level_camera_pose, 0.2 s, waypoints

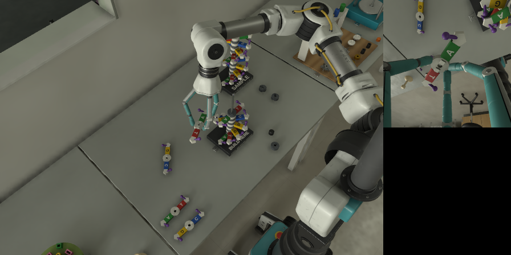R -11 910 598, -10 95 -28, 95 1 -31, 21, tips 0 -36 199, 6 4 199, -6 4 199. Base. Camera 1936, -5 84 55, 100 6 0
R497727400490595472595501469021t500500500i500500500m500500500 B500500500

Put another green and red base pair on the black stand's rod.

R512718411494595470598500481006t500510498i497492498m503493498
